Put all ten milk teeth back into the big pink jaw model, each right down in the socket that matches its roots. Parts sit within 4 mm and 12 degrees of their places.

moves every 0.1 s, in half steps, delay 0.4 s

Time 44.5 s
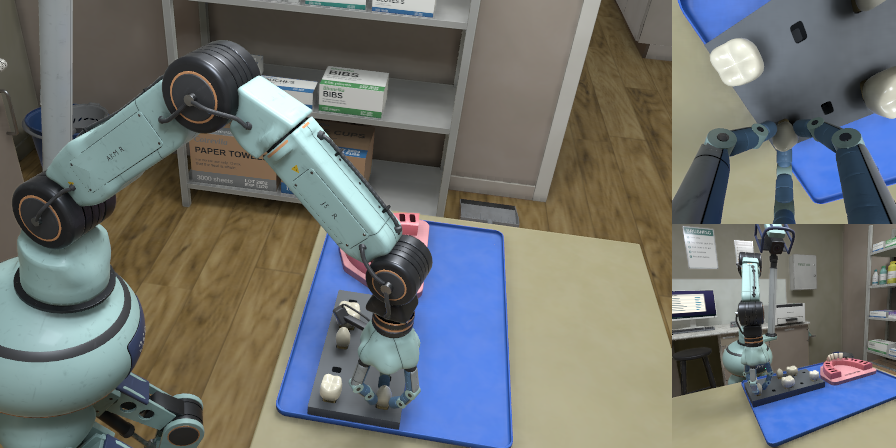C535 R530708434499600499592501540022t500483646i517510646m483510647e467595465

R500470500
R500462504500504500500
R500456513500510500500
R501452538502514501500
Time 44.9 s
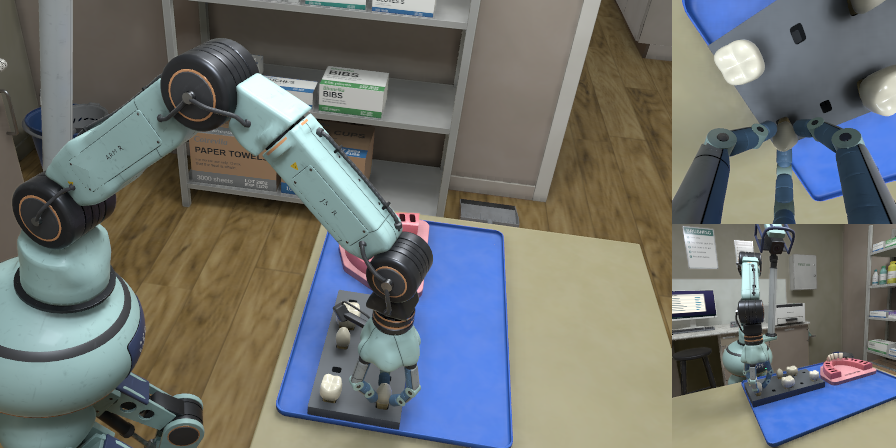C535 R530706434499600499592501540022t500483646i517510646m483510647e466595465

R501456565502518501500
R501466588500520500500
R501474601500520500500
R501480606500518500500i492495496
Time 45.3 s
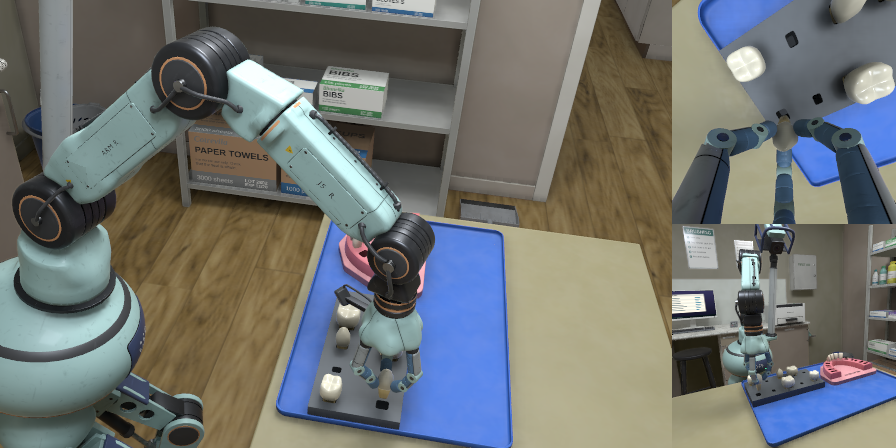C535 R530698435499600499593501536022t500483646i517510646m483510647e463591467

R501484610502518501500t500506498
R502488608502518501500
R502490608502520501500t500507497m509493495
R502492608502520501500t500507497i493496497m508494496
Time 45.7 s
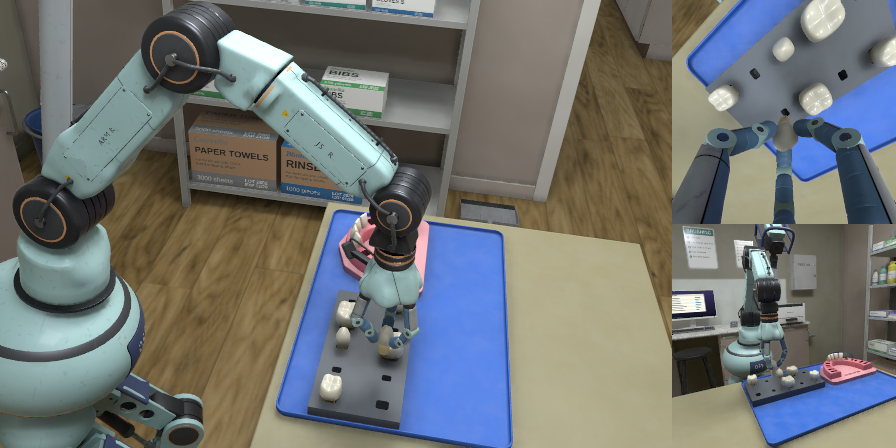C535 R530691453499600499597501523022t500483646i517510646m483510647e458585475

R501494610502520501500t500508497i492496497m509493496
R501496610500518500500t500507497i493496497m508494496
R500496607500518500500t500508497i492495497m509494496
R500498607503520499500t500507497i493496497
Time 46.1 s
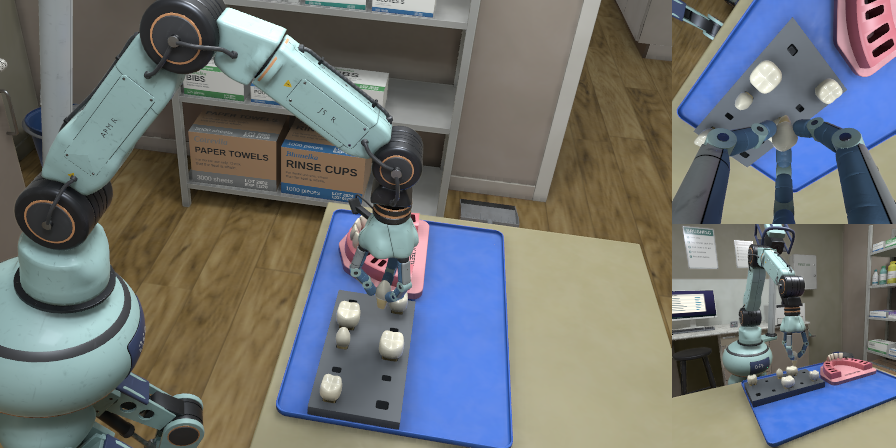C535 R530688476499600499600501509022t500482647i517510646m483510647e455583484

R500498607503520499500
R502500608502518501500t500508497i492495496m510493495
R501502610502518501500t500507497i493495496m509494495
R501504606503520499500t500508497i492495496m510493495
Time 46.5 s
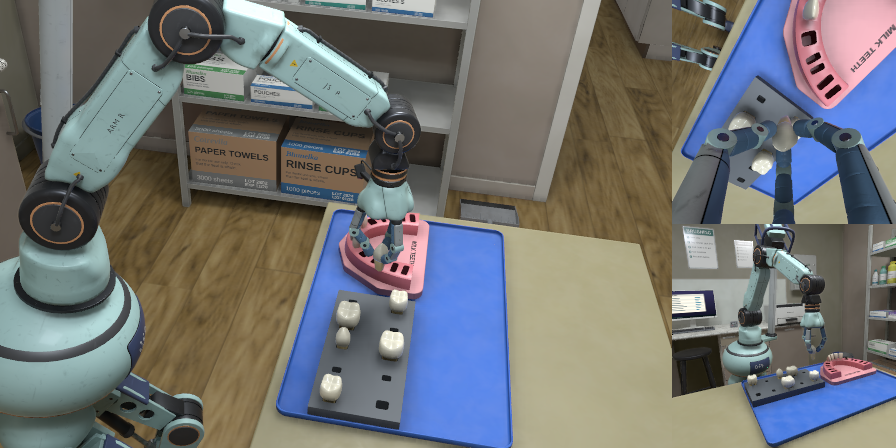C535 R530687500499600499600501495022t500482647i517510646m483510647e455583492

R501506606501520498500t500509496i491494495m511492494
R500510603500518500500i490494495
R500516594502518501500t500508496i492495496m510493495
R501520565503516499500t500507497i493496497m509494496
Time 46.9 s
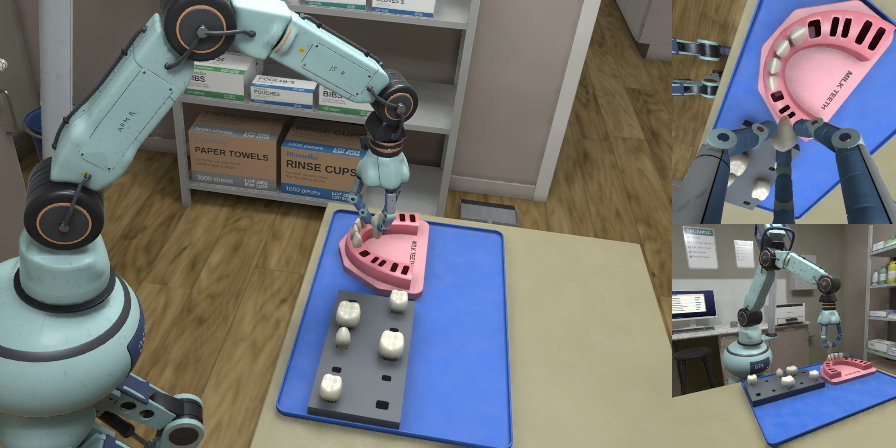C535 R530687524498600499598501480022t500482647i517510646m483510647e457585500

R501522538503512499500
R501514516500506500500i494496497m508494496
R500506504500502500500
hold
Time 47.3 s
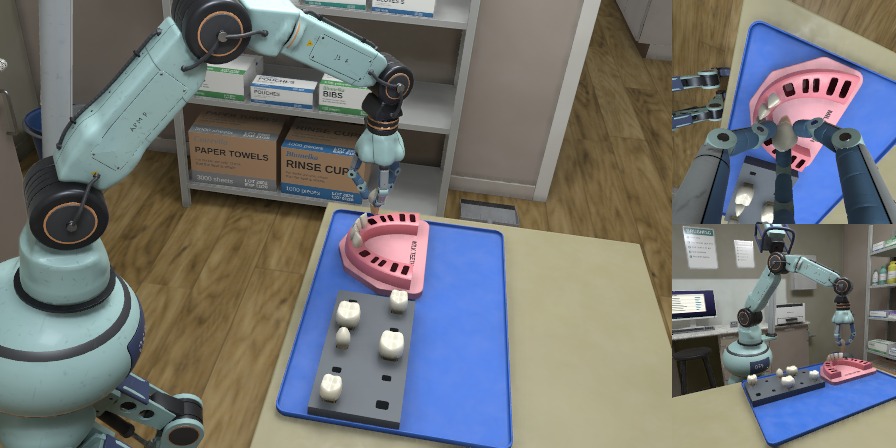C535 R530689545499600499594501466022t500482647i517510646m483509647e460591510

hold
R500510500498504504500
R501522503496510504500
R501528503496510504500
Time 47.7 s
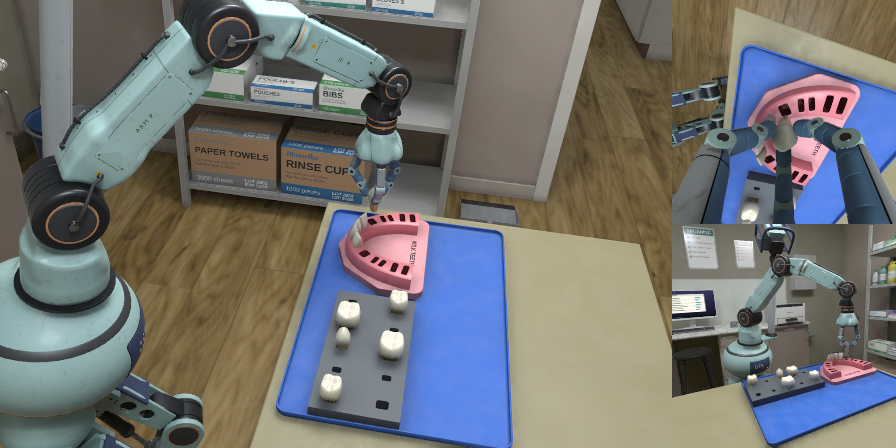C535 R531692551499600499592501461022t500482647i517510646m483509647e462593513

R499528502496506504500
R500524500
R500520500
R500516500
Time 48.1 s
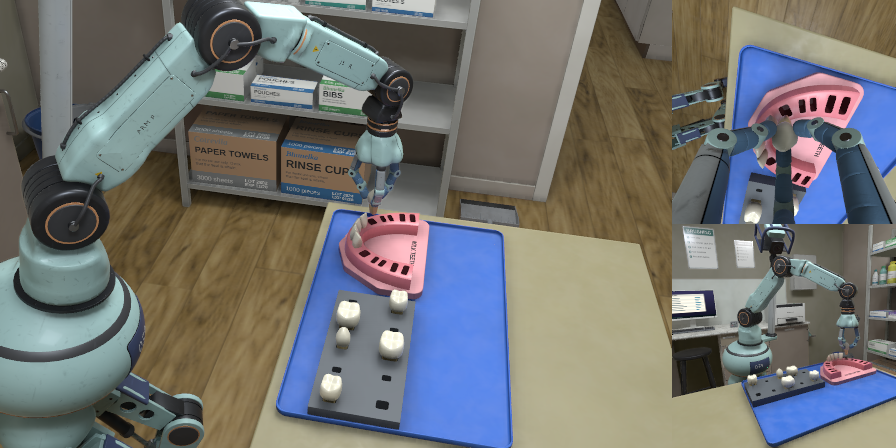C535 R531694551497600498590502457022t500482647i517510646m483509647e463595514

R500510500
R500506500
hold
hold
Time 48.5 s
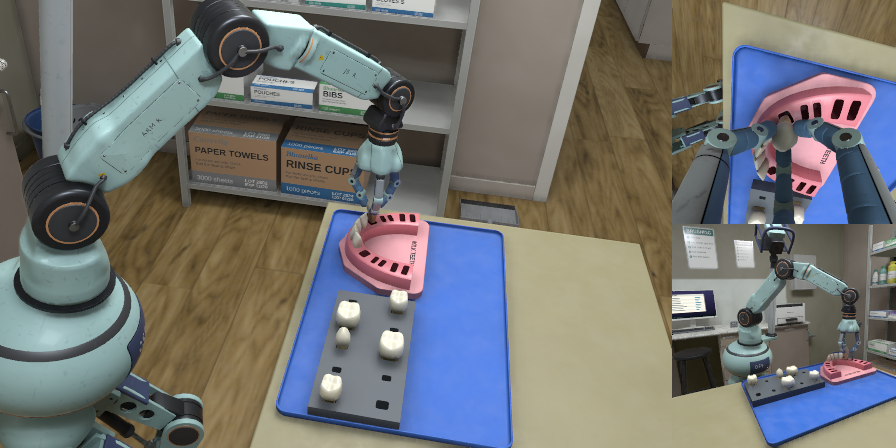C535 R530700551495600496589503455022t500482647i517510646m483509647e466598515

hold
R500510500t500510495i489493495m513491493
R500520500t500514493i485490492m517489490
R500524500m517488490
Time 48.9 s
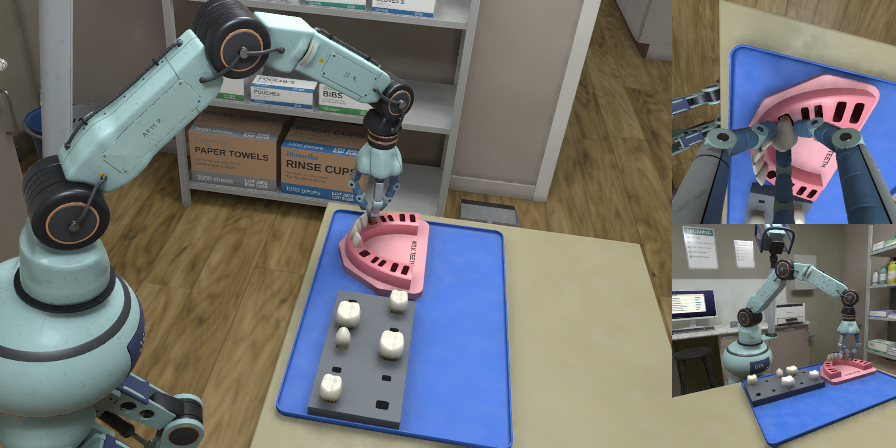C535 R530701551495600496589503455022t500482647i517510646m483509647e466599516

R500526500t500515493i484490491m518488489
R500528500t500517492i482489490m521486488
R500526500t500519491i480488488m523485486
R501522498t500519490i479487488m524485485
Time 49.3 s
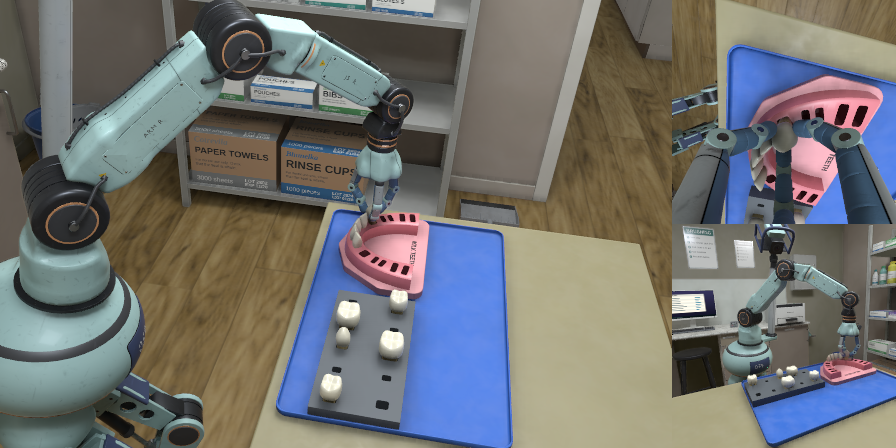C535 R530704551495600496589503455021t500483646i517509646m483509646e467599516

R501522498i478488487m524486485
hold
hold
R500512500t500510496i489493495m513493494
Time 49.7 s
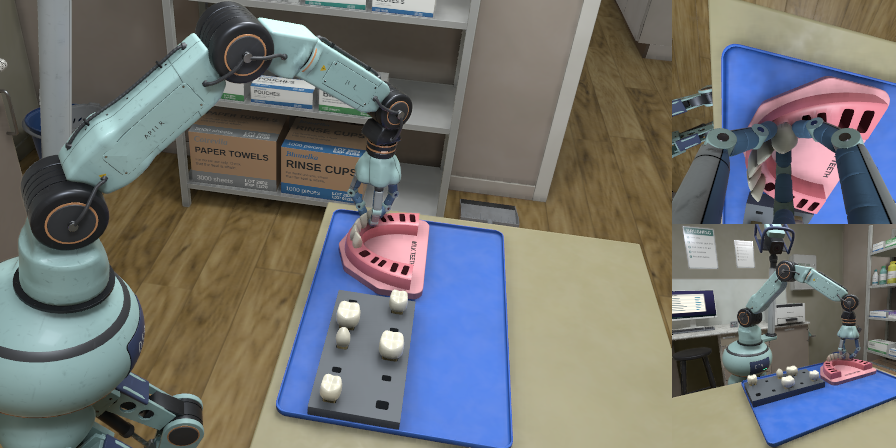C535 R531706551496600497589502455020t500483646i516509645m484509646e468601517

R500504500t500500501i500499500m500499500
R500502500t500498500i502501500m498501500
R498500499t500496500i503502500m497502500
R499486497t500489499i509505500m492505500
R501470498500502500500t500486500i511507501m490506500
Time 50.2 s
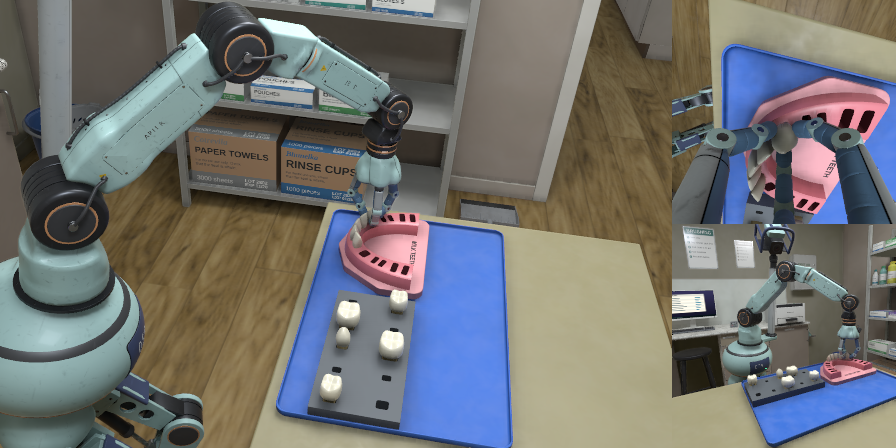C535 R531706551495600496589503455021t500483646i516509645m483510646e468601517

R501460498t500491500i507505501m493504500
R497458492501504498500
R493462470501508498500
R489468445501510498500
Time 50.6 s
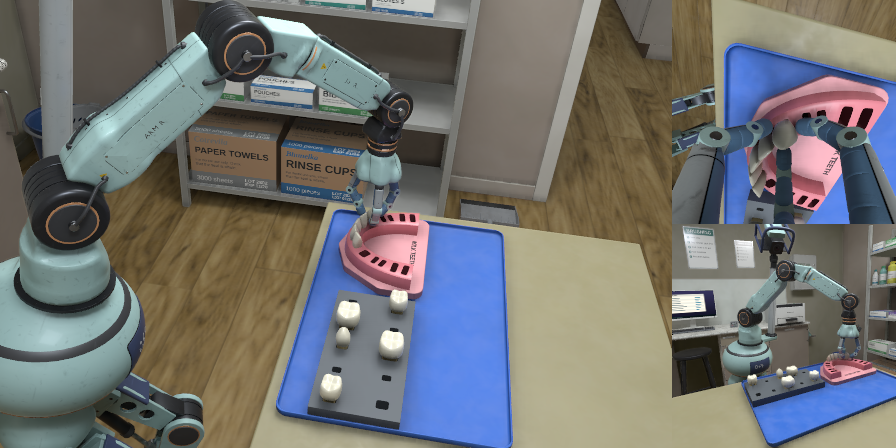C535 R531704551495600496589503455035t500475646i522512646m478513646e467600516

R485476421501508498500
R483484404500508500500
R480490396500510500500
R479494398500510500500
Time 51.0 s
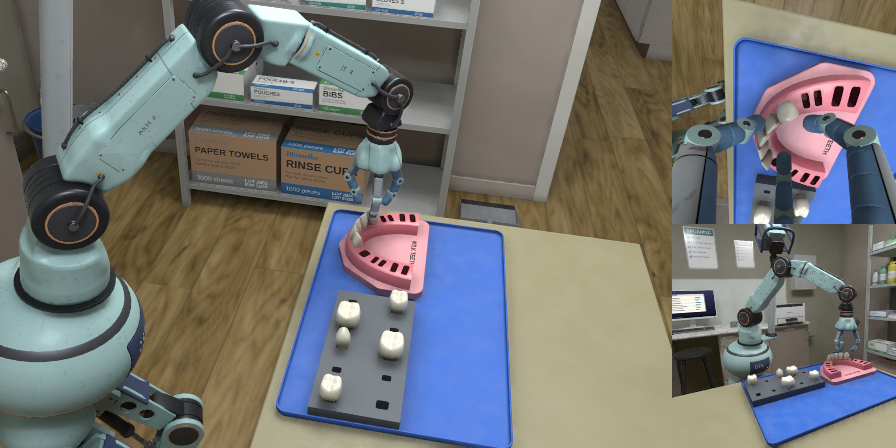C535 R530696546496600497587502451047t500468646i527516646m473516646e464595513

R481496399501508498500
R481498399499508497500
R481500399498510499500
R480502396500510500500
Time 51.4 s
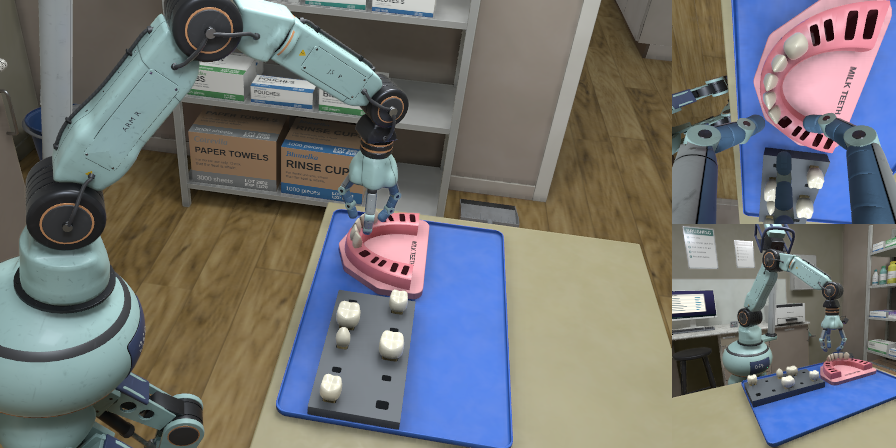C535 R526693526497600498584502445047t500468646i527516646m473516646e458587503

R479504398500508500500
R480504396498508499500
R481508399498510499500
R480510401498510499500
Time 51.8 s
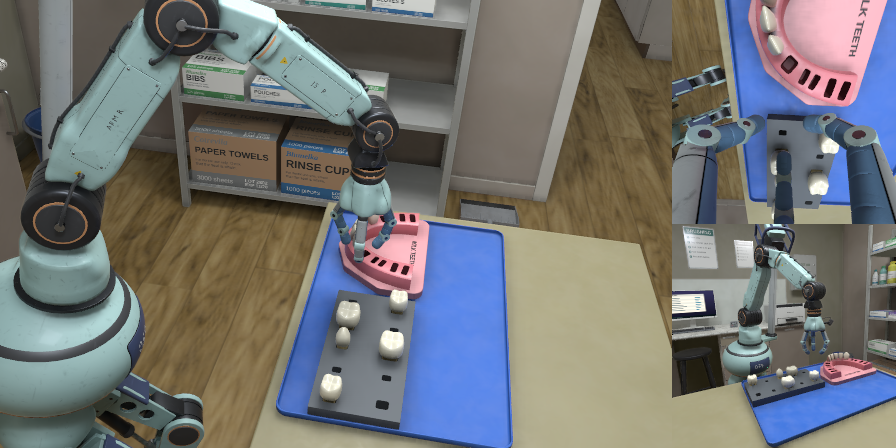C535 R522692504498600499580501439047t500468646i527516646m473516646e452581494

R482516406501510498500
R484522416501508498500
R489526441498506499500
R494524466498506499500
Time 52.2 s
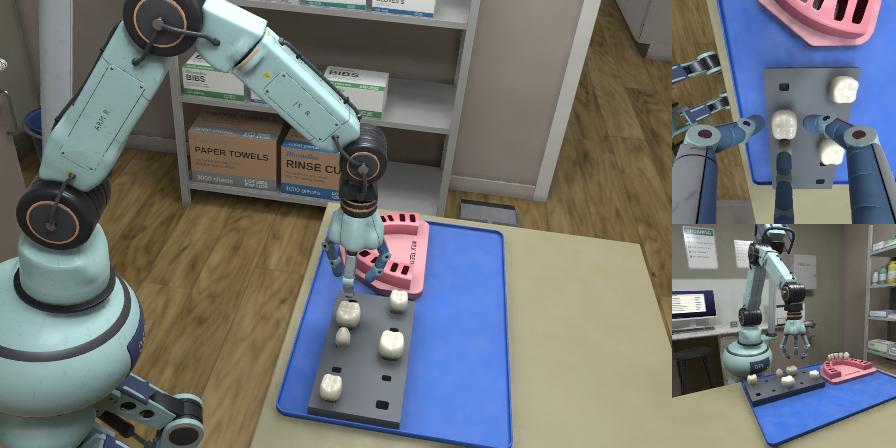C535 R518694482499600500575501434047t500468646i527516646m473516646e449579487

R497516487
hold
R500500500
hold
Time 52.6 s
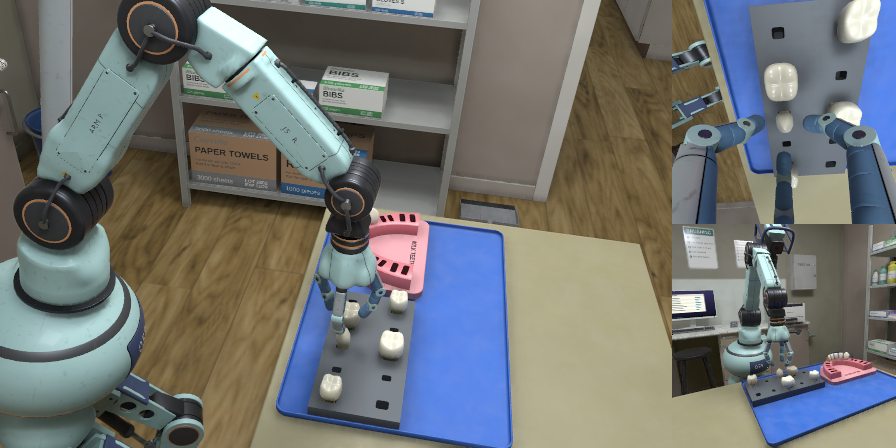C535 R515698466500600500571500430047t500468646i527516646m473516646e450579481

R500502500t500504500i496497500m504498500
R502510501499500502500
R501520503t500504500i496497500
R501528503t500504500i496498500m504498500
R502530501t500504500i496498500m504498500
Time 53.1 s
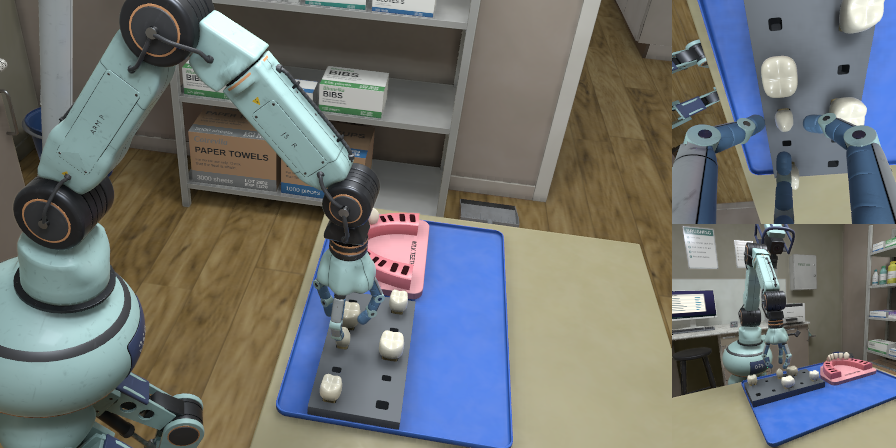C535 R515700465500600500571500429047t500468646i527516646m473516646e451580480

R500530500t500504500i496498500m504498500
R500524500t500504500i496498500m504498500
R500514500t500504500i496498500m504498500
Rt500504500i496498500m504498500
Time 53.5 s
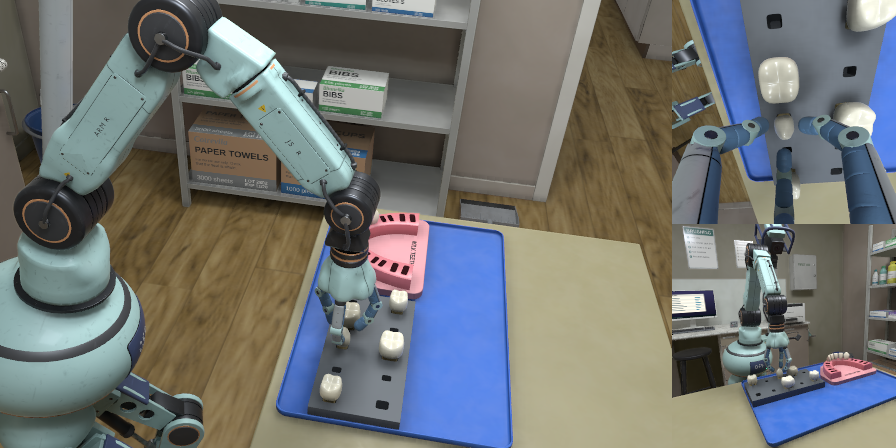C535 R515704466499600500571500429036t500474646i522513647m477513646e453581480

Rt500504500i496497500m504497500
Rt500501500i499499500m501499500
Rt500503498i495497497m505497497
Rt500507497i490495495m509495495
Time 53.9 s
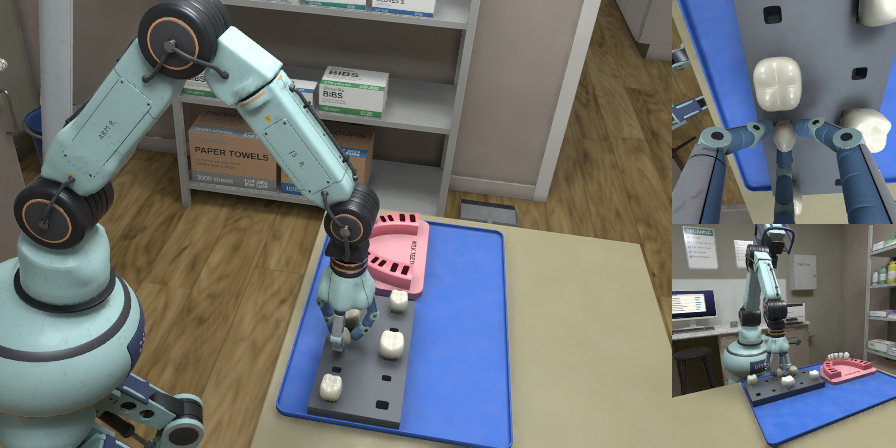C535 R515709466499600500571500429026t500479646i518510647m482511646e456583480

Rt500508496i489494494m511494494
Rm509495496
R500498500i490494495m509495496
R500490500
R500480500
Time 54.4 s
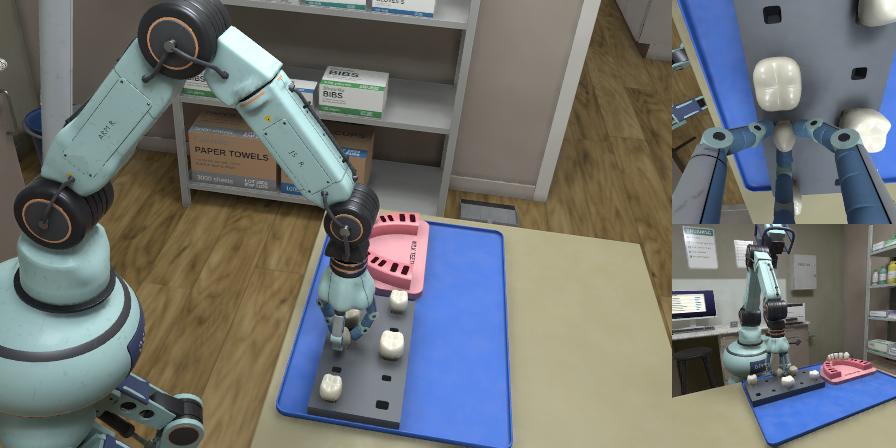C535 R515709466499600500571500429023t500480646i516510646m483510646e456583480

R500472500
R499468502
R502456505499492502500
R504444515499482502500
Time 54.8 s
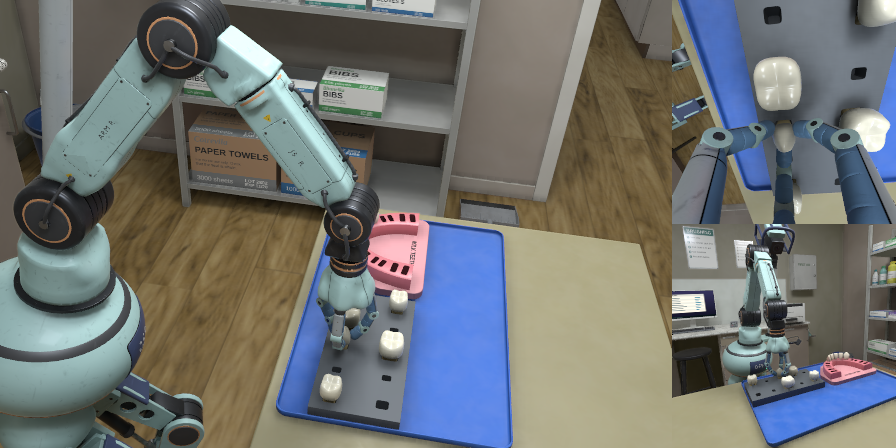C535 R515708466499600500571500429022t500480646i516510646m484509646e456583480

R508442542500472500500
R513450569502464501500
R518462589502462501500
R523472603502462501500
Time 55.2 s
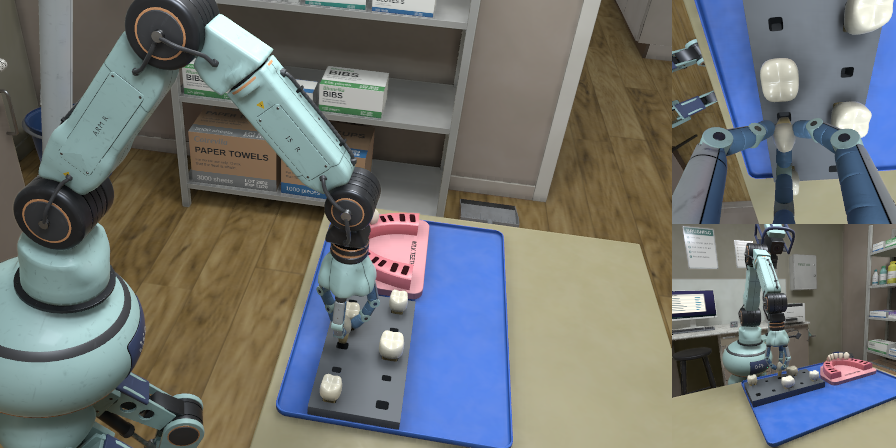C535 R515700466499600499572500431022t500480646i516510646m484509646e452580481

R524482610500462500500
R521490611500464500500
R522494609502464501500
R522500609502462501500i491493495
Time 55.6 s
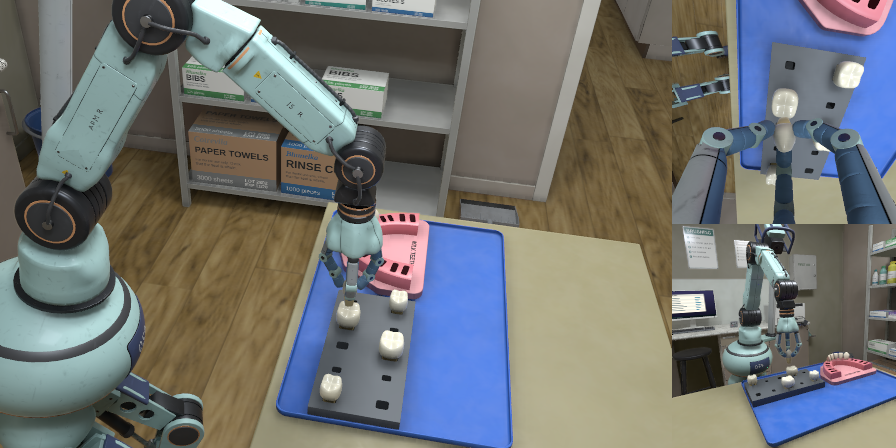C535 R517690479499600500587501450022t500480646i516510646m484509646e447577485

R521508602503462499500
R517516591503464499500
R514524563503470499500
R507526535502476501500
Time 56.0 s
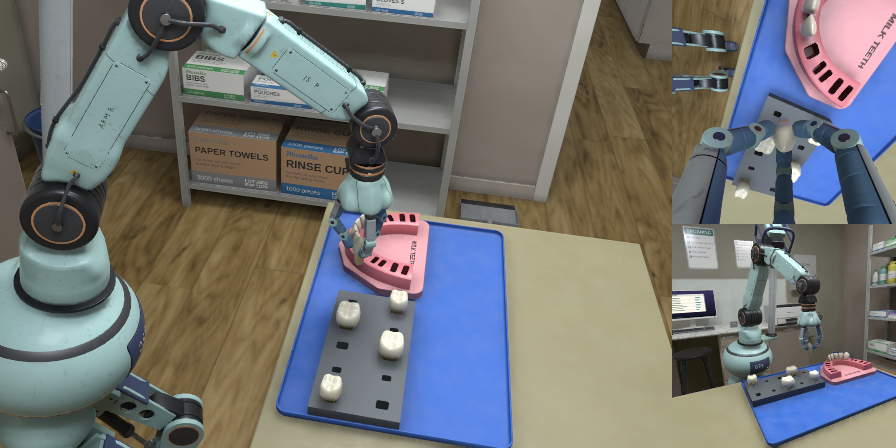C535 R522686503499600499597501477022t500480646i516510646m484509646e449579493

R503518513502486501500
R501506503
hold
hold
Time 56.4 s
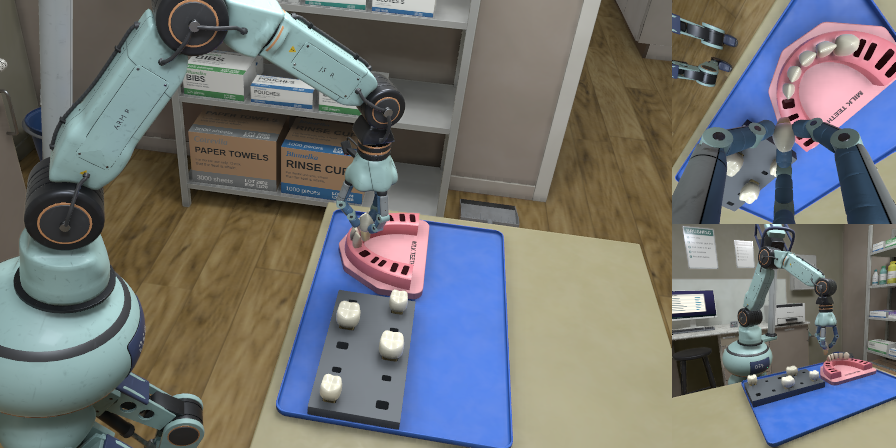C535 R526690522499600499600501503022t500480646i516509646m484509646e455583500

R501512498503500499500
R501522498504502500500
R499528497504502502500
R499530497504500502500
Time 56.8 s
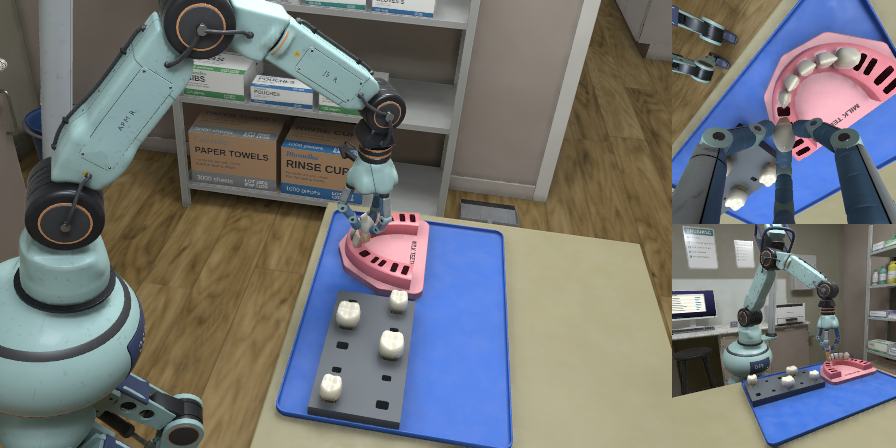C535 R526692524499600500600501509022t500480646i516509646m484509646e456585501

R501526498
R500520500
R500516500
R500512500
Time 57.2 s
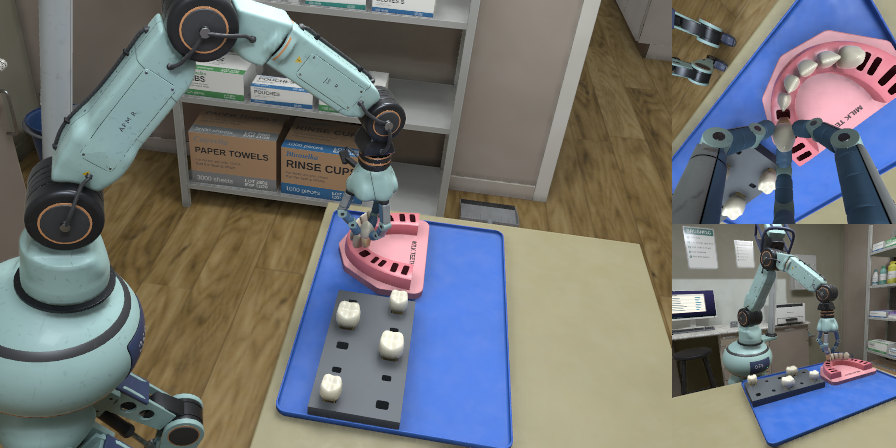C535 R526696524498600502600502508022t500480646i516509646m484509646e458586500

hold
hold
R500500500
hold
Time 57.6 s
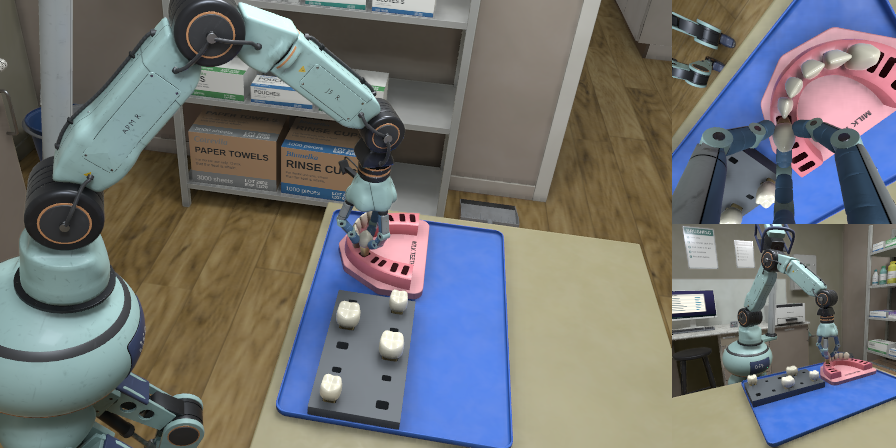C535 R526701523498600503600502509022t500480646i516509646m484509646e460588501

R500502500t500510496i488491493m511494495
R500510500t500516493i481487488m518490490
R500520500t500518491i478486485m521488487
R500524500
R500526500m520489488
R500528500
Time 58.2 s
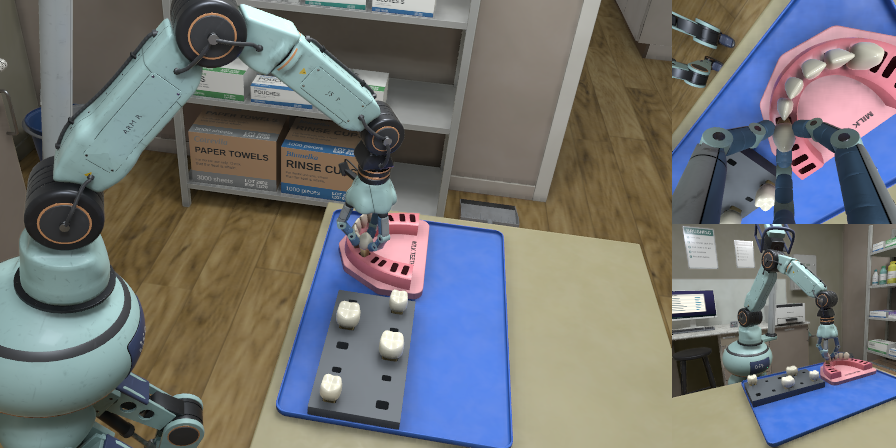C535 R526702523498600503600502509022t500480646i516509646m484509646e460588501

R500526500
R500522500i478488487m520488488
R500522500
hold
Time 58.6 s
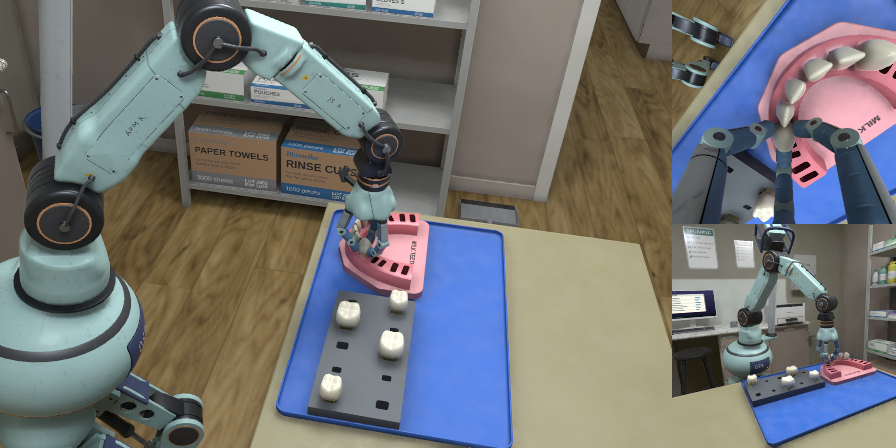C535 R526706523498600503600502509020t500481646i516509646m485509645e462590501

hold
R500512500t500509497i488493495m511494495
R500504500t500499500i499500500m501500500
R500502500t500498500i501501500m499501500
R500500500t500496500i503502500m497502500
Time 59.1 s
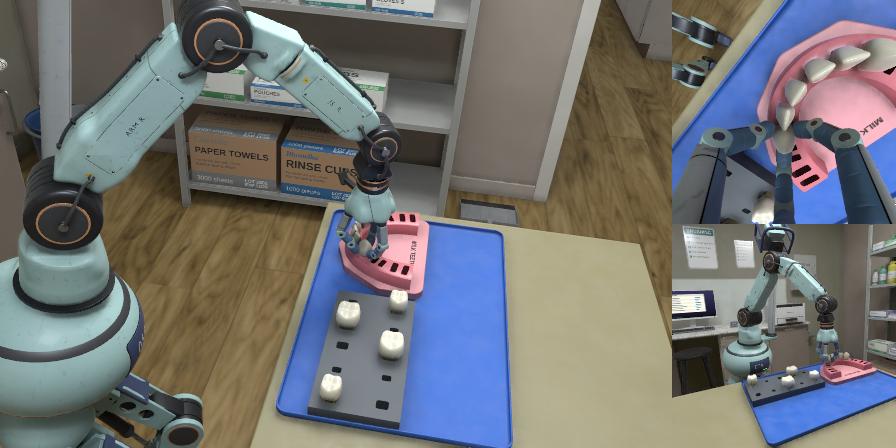C535 R526707523498600504600501509020t500481645i516509645m485508644e462590501

R500488500t500490500i510506500m490506500
R500470500t500482501i517510501m482510501
R499458497500506500500t500487501i513508501m486508501
R497456492500512500500i507504501m492504501
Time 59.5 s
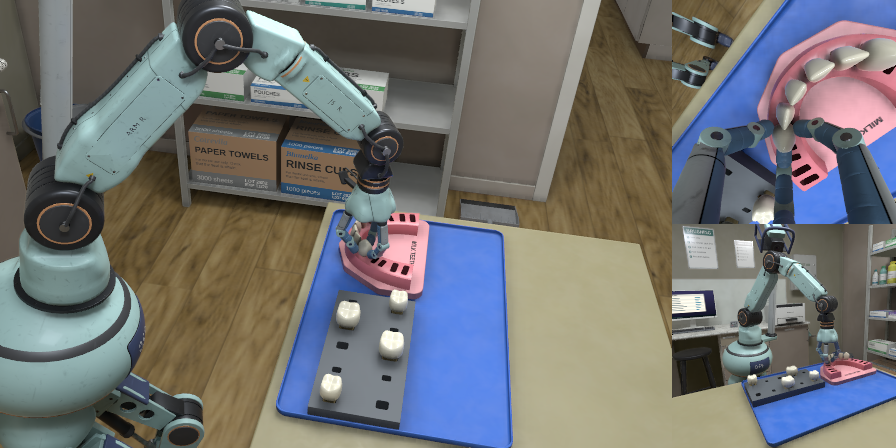C535 R526706523498600503600502509024t500479645i518510646m484510645e462590501

R494460471498516499500i502501500
R491470446497520501500
R484476420499522502500
R482484406500522500500
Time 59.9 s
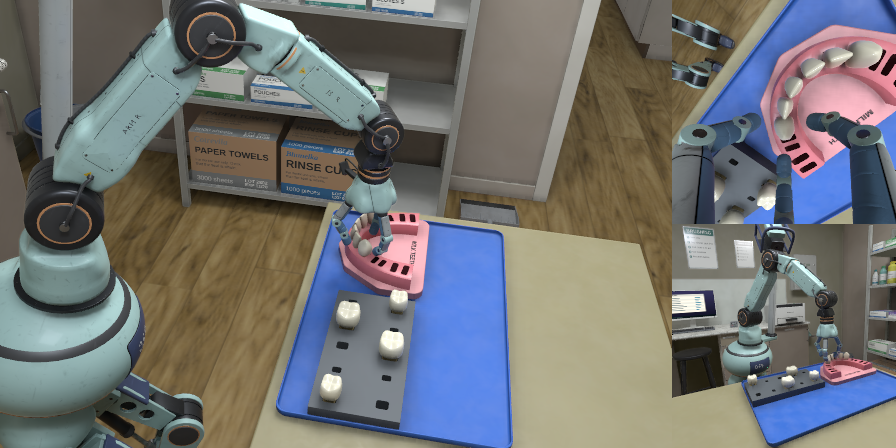C535 R526700523498600503600502506057t500463646i532519647m469518646e460588501

R479490398498522499500
R479494398497522501500
R481496399497520501500
R480498396497520501500
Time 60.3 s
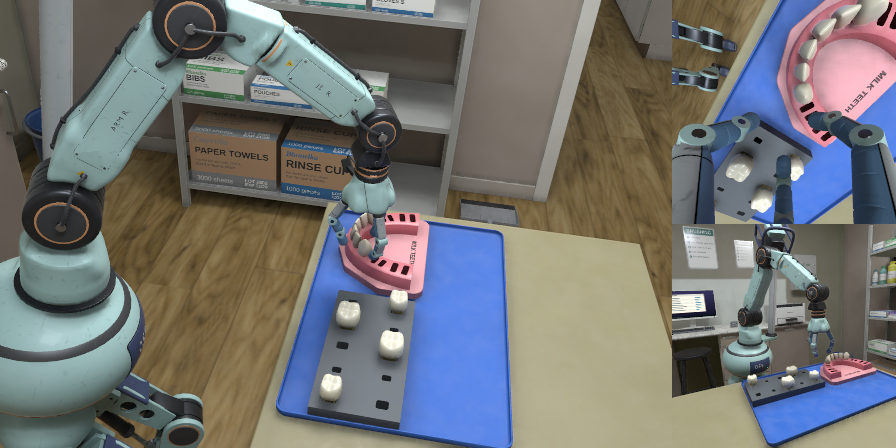C535 R524694510498600503600502491059t500463646i533519647m468518646e454583496

R478500395497522501500
R479502398497522501500
R481504399498522499500
R479504398498522499500
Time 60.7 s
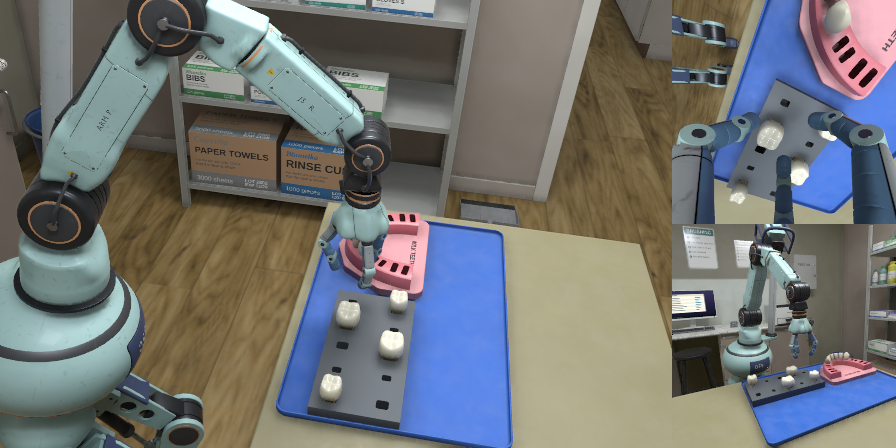C535 R519692488499600502597502475059t500463646i533519647m468518646e450579488

R478508395497522501500
R481512399496522500500
R483516404496522500500
R484520416498520499500
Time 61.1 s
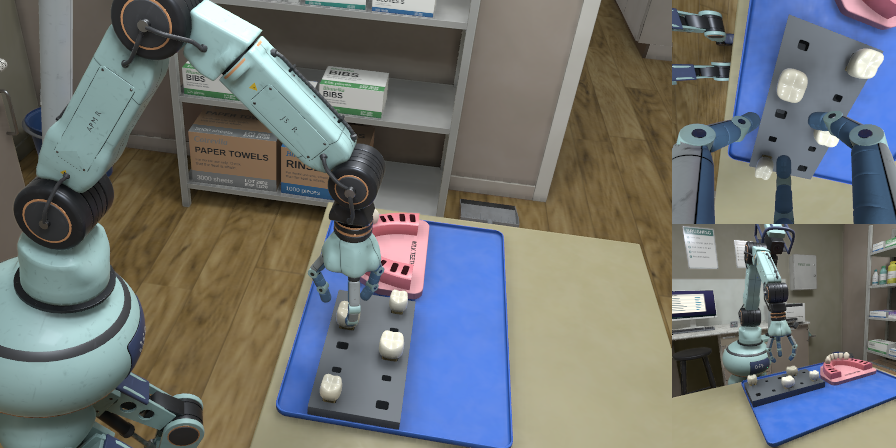C535 R515693466500600502591501459059t500463646i533519647m468518646e448578482

R486526442498518499500
R494524468498514499500
R497516487
hold
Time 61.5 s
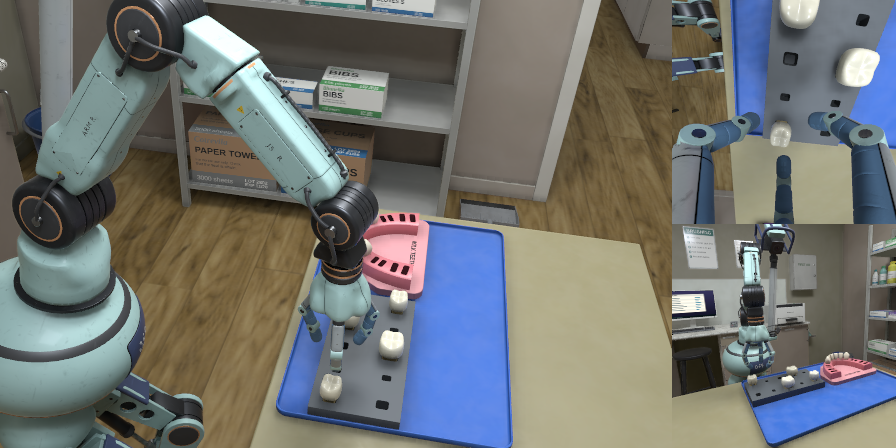C535 R511695444500600501583501445059t500463646i533519647m468518646e449579474

R500500500
hold
Rt500505500i496498500m504498500
R502508501499502502500
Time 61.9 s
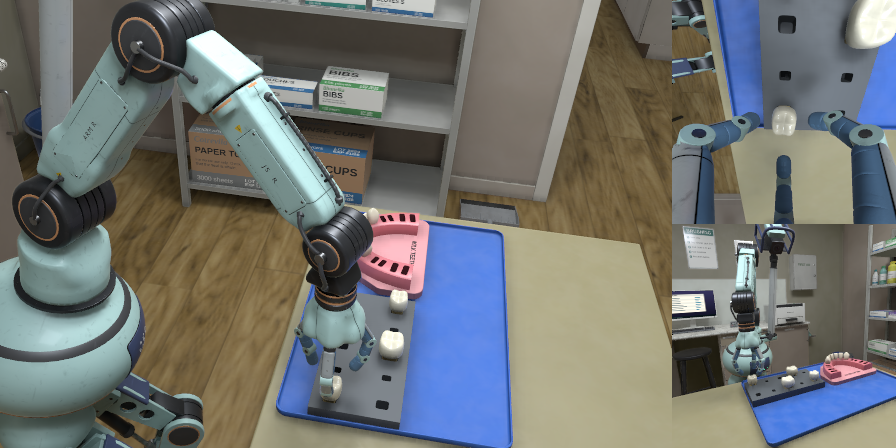C535 R510700438500600501579500438059t500463646i533519647m468518646e451581470

R501518503499504502500t500505500i496498500m504498500
R501526503499504502500t500505500i496497500m504498500
R499528502t500505500i496497500m504498500
R500526500t500505500i496498500m504498500
R500522500t500505500i496498500m504498500
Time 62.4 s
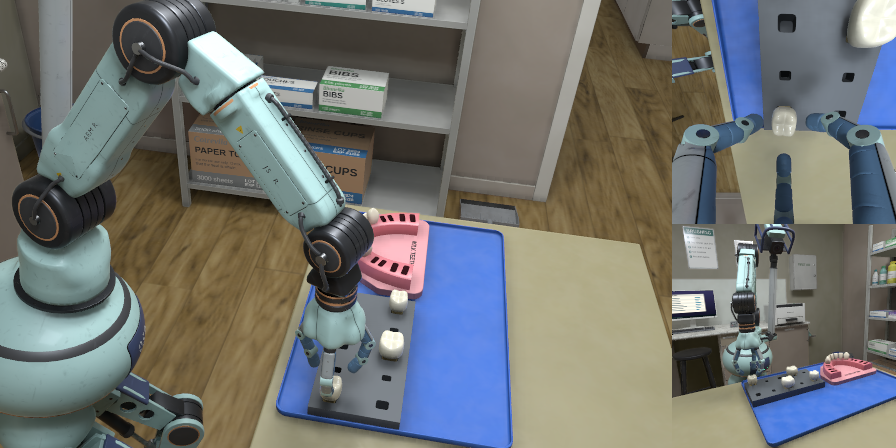C535 R510701438500600500578500438052t500467646i530517646m471517646e452582470

R500514500t500505500i496498500m504498500
R500504500t500505500i496498500m504498500
Rt500505500i496498500m504498500
Rt500499500i496498500m499500500
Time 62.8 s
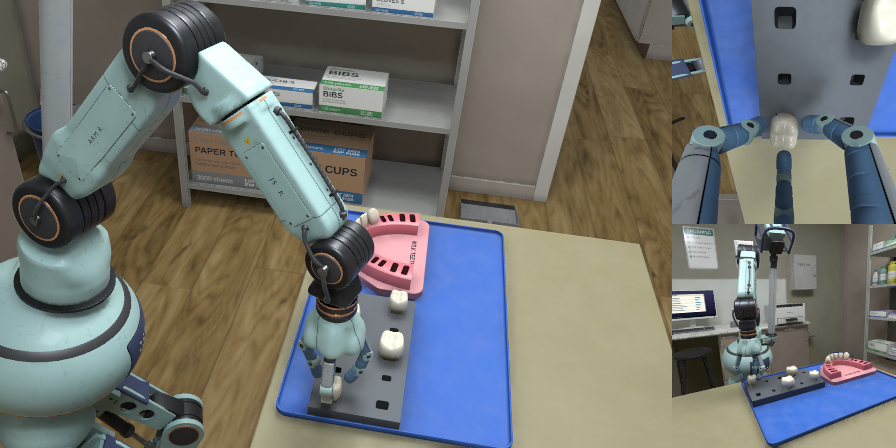C535 R510706438499600500577500437041t500473646i525515646m475515646e455584469

Rt500504498i495497498m505496498
Rt500513494i485491492m516491492
Rt500516493i482489490m520489490
hold
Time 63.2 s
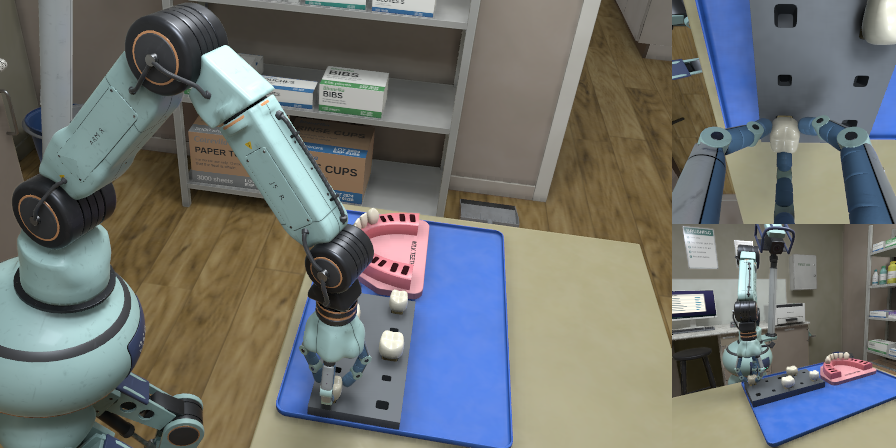C535 R510707438499600500577500437033t500477647i522513647m478513647e455585469

R500498500
R500490500
R500482500
R500476500
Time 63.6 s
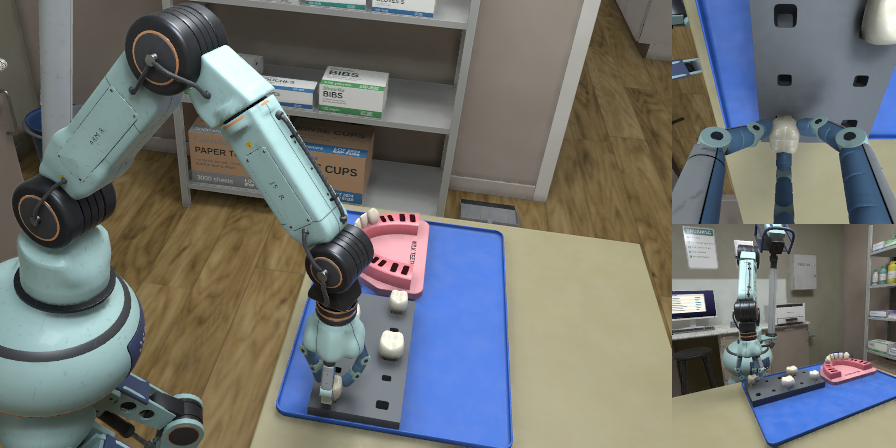C535 R510707438499600500577500437030t500478646i520512646m479512646e455585469

R500472500
R501464503500492500500
R503454508500482500500
R508452529500472500500
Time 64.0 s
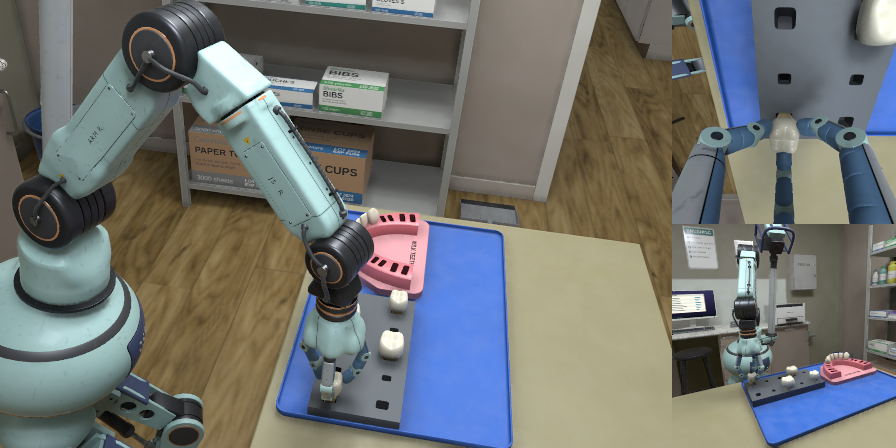C535 R510705438499600500577500437030t500478646i520512646m480512646e454584469

R514454549500466500500
R521460571499464502500
R525470584501466503500
R527478594502466501500
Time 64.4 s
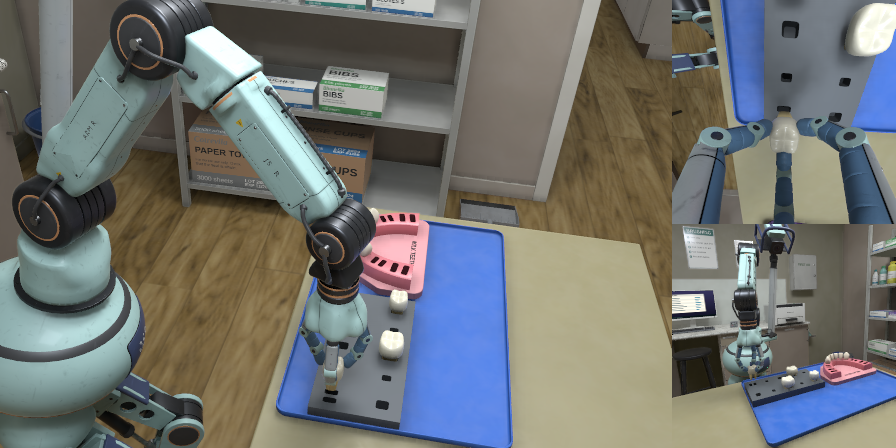C535 R510696439499600499583500444030t500478646i520512646m480512646e451581471

R527484594502466501500t500515493i482488490
R529488595503464499500
R530492597503464499500t500516493i480488489m520489490
R528494596500466500500t500517492i479487488m521488489
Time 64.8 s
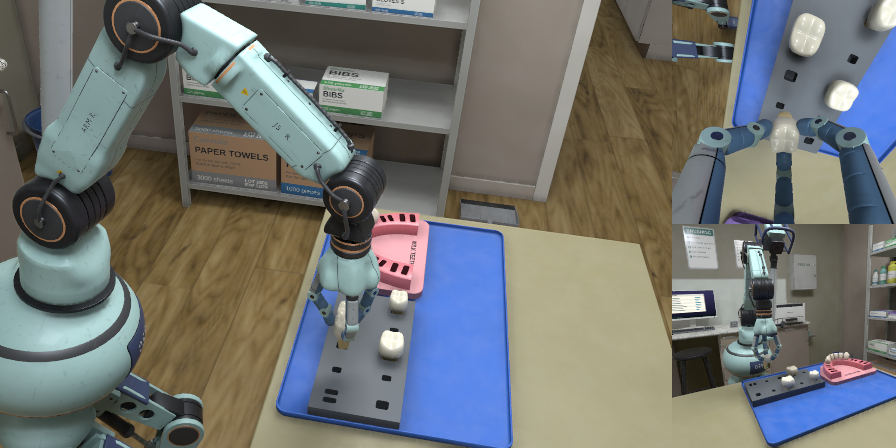C535 R515688455499600499595501467030t500478646i520512646m480512646e447578478

R528496596500464500500t500519491i477486486m523486487
R528498596503464499500
R529500595503466499500t500520490i475485485m524486486
R527502594502466501500
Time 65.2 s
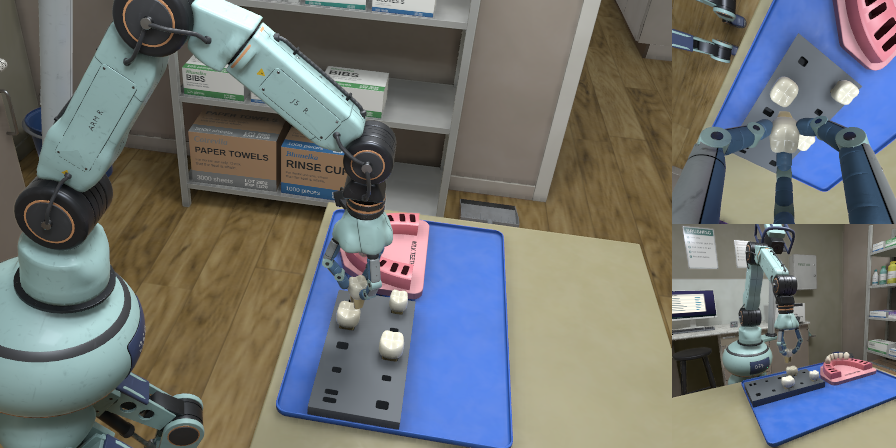C535 R521686476499600499600501493029t500479646i520512646m480512646e448578484

R527504594502466501500
R527510589502464501500
R524518579501466498500
R515522554501472498500
